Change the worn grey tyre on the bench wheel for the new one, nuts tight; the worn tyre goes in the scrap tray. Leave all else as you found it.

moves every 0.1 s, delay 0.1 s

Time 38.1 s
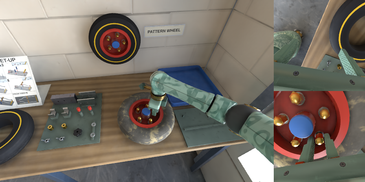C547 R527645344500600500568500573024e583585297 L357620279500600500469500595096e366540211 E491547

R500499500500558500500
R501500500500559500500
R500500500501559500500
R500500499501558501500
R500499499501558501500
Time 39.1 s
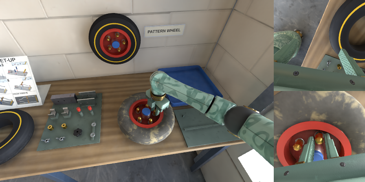C547 R527645344500600500556500417018e582586296 L357620279500600500469500595096e366540211 E491547

hold
hold
R500499500500496500500
R500499500500479500495
R500499500500460500500
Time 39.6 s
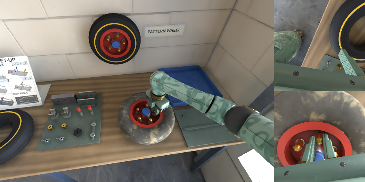C547 R527645344500600500561500421017e582586297 L357620279500600500469500595096e366540211 E491547

R500499500500448500500
R500499500500443500500
R500499500500442500500e500501500
R500499500500441500500
R500499500500441500500
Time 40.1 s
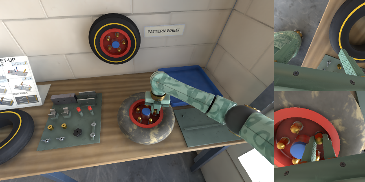C547 R527645344500600500598500522017e583585297 L357620279500600500469500595096e366540211 E491547

R500499500500442499500
R500499500500442499500
R500499500499441499500
R500499500500441499500
R500499499500441500500
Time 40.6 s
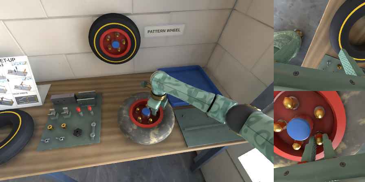C547 R527645344500600500534500594017e583584297 L357620279500600500469500595096e366540211 E491547

R500499499500441500500
R500499499500441500500
R500499499500441499500
R500499499500441499500
R500499499499442500500
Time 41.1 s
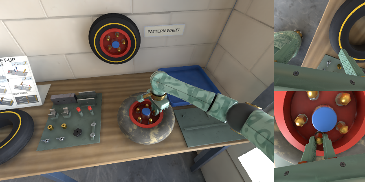C547 R527645344500600500422500563017e583583298 L357620279500600500469500595096e366540211 E491547

R500499499499442500500
R500499499500441500500
R500499499500441500500
R500499499500441499500
R500499499500442499500
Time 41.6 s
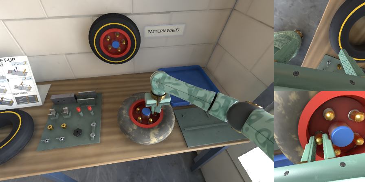C547 R527645344500600500409500458017e584583298 L357620279500600500469500595096e366540211 E491547

R500499499500445499500
R500499499499452500500e499502499
R500499499499471500500
hold
R500499499500499500500
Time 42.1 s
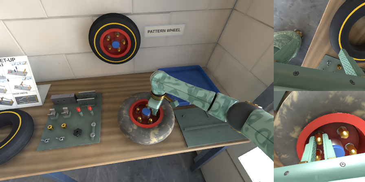C547 R527645344500600500456500410017e584583298 L357620279500600500469500595096e366540211 E491547

hold
R500499499500500500510
R500499499500500500507
hold
hold
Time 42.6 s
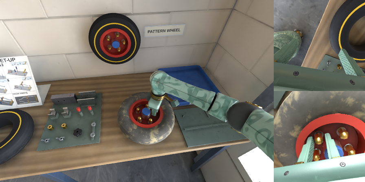C547 R527644343500600500457500410027e584583298 L357620279500600500469500595096e366540211 E491547

R501500501500503500500
R501500500500517500500
R500499500500533500500
R500499500500546500500
R500500500500553500500
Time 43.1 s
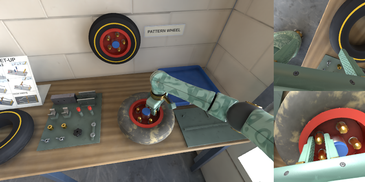C547 R527644344500600500421500438024e583583298 L357620279500600500469500595096e366540211 E491547

R500500499500550500500
R500500499500540500500
R500500500500523500500
R500500500500508500489
R500499500
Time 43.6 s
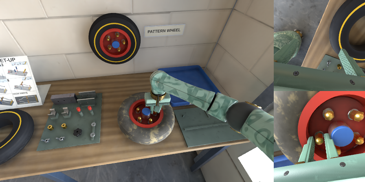C547 R527645344500600499400500493016e583583298 L357620279500600500469500595096e366540211 E491547

hold
hold
R500499500501498500495
R500499500500490500500
R500498500500479500500
R500498500500463500500
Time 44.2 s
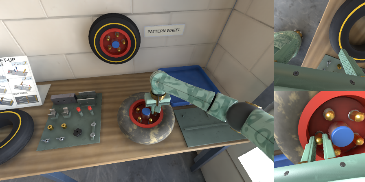C547 R527645344500600500402500482017e583583298 L357620279500600500469500595096e366540211 E491547

R500497500500451500500
R500498499500458500500
R500499499500472500500
R501499500500486500500
R501499500500495500500
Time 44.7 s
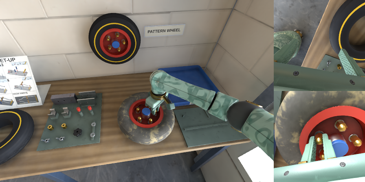C547 R527644344500600500434500425017e584582298 L357620279500600500469500595096e366540211 E491547

hold
hold
R500490499
R501479499500502500500
R509472495500512500500
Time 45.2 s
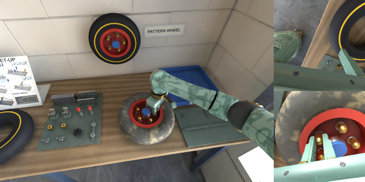C547 R528639343500600500435500424017e585580299 L357620279500600500469500595096e366540211 E491547

R518472490500524500500
R528484485500536500500
R535497482500545500500
R538502480499549501500
R538503479499550501500
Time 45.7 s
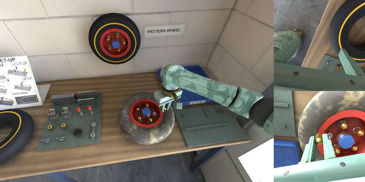C547 R541632337500600501403500474017e603575294 L357620279500600500469500595096e366540211 E491547

R538503479500550500500e534494477
R539503480500550500500
R539503480500550500500
R538504480499549500500
R536506481499549500500
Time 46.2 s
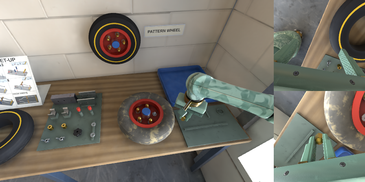C547 R564634324500600500430500571017e621569280 L357620279500600500469500595096e366540211 E491547

R535510482500549500500
R531520484500549500500
R525530486500547500500
R516539492500538500500
R507544497500529500500
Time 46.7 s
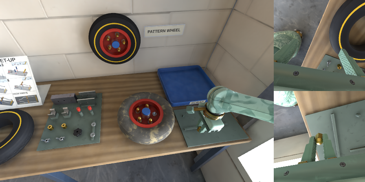C547 R578646317500600500504500600017e628568270 L357620279500600500469500595096e366540211 E491547

R501539499501520500500
R500529499501513500500
R500519499500507500500
R500512500
hold
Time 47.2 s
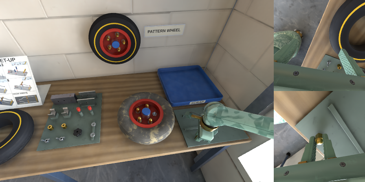C547 R579662316500600500532501595017e624575270 L357620279500600500469500595096e366540211 E491547

R500501500
R500501500
hold
R500500500
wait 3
R500500500500500500510
hold
hold
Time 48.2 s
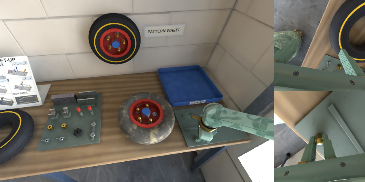C547 R579663316500600500532501595027e624575270 L357620279500600500469500595096e366540211 E491547

hold
R500499500
R500492500
R499483500
R492471503501504500500
R484460506500510500500
